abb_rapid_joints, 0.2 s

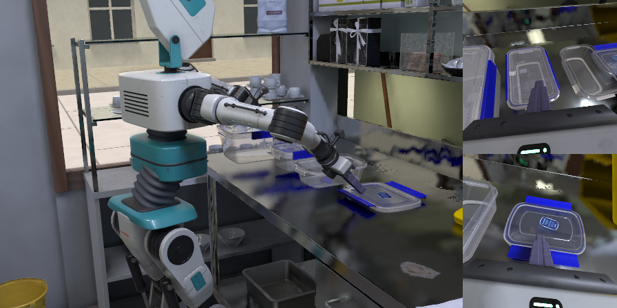R joints 70 86 -94 118 29 -47 76, 505 -453 37, 69 -18 -70, -25 -97 0, 0. L joints 98 25 -106 106 49 -53 82, 573 -17 130, 63 -34 -70, -36 -92 13, 0. Torso joints 371. Camera -808 -1502 592, 58 78 -25, 80 -60 -3
T_ROB_R: MoveAbsJ [69.8,86.3,-94.4,118.5,29.1,-47.1,75.9], vmax, fine, tool0;
T_ROB_R: g_MoveTo 0.0;
T_ROB_L: MoveAbsJ [98.1,25.0,-105.9,105.9,49.2,-52.7,81.6], vmax, fine, tool0;
T_ROB_L: g_MoveTo 0.0;
Set_torso [371.0];

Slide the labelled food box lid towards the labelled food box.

T_ROB_R: MoveAbsJ [71.4,87.3,-92.8,119.3,33.8,-48.1,71.6], vmax, fine, tool0;
T_ROB_R: g_MoveTo 40.0;
T_ROB_L: MoveAbsJ [98.0,23.5,-105.4,98.8,53.4,-49.4,75.6], vmax, fine, tool0;
